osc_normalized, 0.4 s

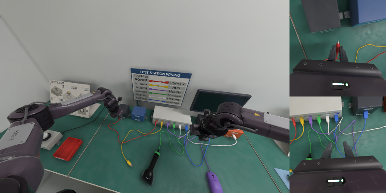R 494 -205 180, 35 0 -94, 0 -100 0, 36. L 576 321 89, 21 -5 -98, -25 -97 0, 11. Base. Camera 140 19 709, 76 17 -63, 22 -98 0

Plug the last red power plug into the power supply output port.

[0.002, 0.001, -0.001, 0.000, 0.000, 0.000, 0.35, 0.112, 0.128, -0.206, -0.013, 0.008, 0.366, 1.00, 0.000, 0.000, 0.000]
